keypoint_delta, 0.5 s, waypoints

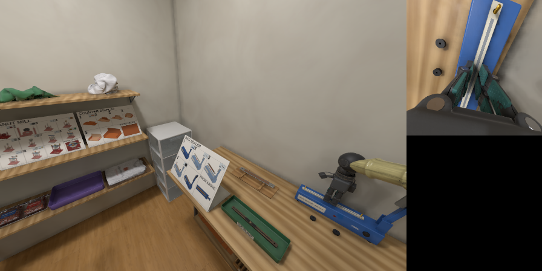R 656 595 486, 0 100 0, 75 0 66, 15. Camera 687, 0 43 90, 100 0 0

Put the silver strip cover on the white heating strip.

R500495500493500493508500507
